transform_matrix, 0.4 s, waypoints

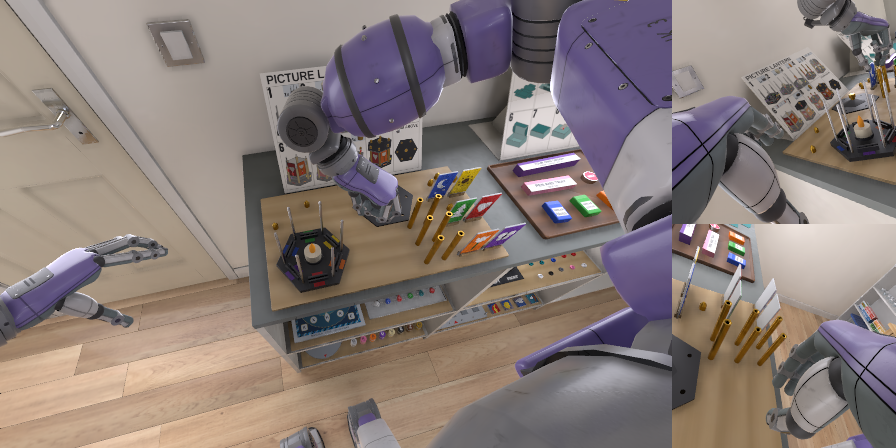R 374 -201 989, 0 -3 -100, -59 -81 2, 22, tips 15 29 124, 23 65 126, 7 65 125, -10 41 66. L 366 207 993, 11 -45 -88, -67 62 -40, 96, tips 15 12 123, 21 -106 124, 4 -106 125, -13 -107 122. Base. Head -21 55. Camera 100 -25 1400, 54 -20 -82, -35 -94 0
right matrix: 0.808 -0.589 0.000 0.374 -0.589 -0.808 -0.029 -0.201 0.017 0.023 -1.000 0.989; gripper: 0.022; thumb: 0.015 0.029 0.124; index: 0.023 0.065 0.126; middle: 0.007 0.065 0.125; ring: -0.010 0.041 0.066
left matrix: -0.729 -0.675 0.115 0.366 -0.643 0.617 -0.454 0.207 0.235 -0.405 -0.884 0.993; gripper: 0.096; thumb: 0.015 0.012 0.123; index: 0.021 -0.106 0.124; middle: 0.004 -0.106 0.125; ring: -0.013 -0.107 0.122
base: 0.000 0.000 0.000
head: -0.359 0.956

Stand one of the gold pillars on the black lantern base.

right matrix: 0.622 -0.783 -0.002 0.350 -0.783 -0.622 -0.002 -0.327 0.001 0.003 -1.000 0.964; ring: -0.010 0.041 0.065
left matrix: -0.729 -0.674 0.115 0.366 -0.643 0.618 -0.453 0.207 0.234 -0.405 -0.884 0.993
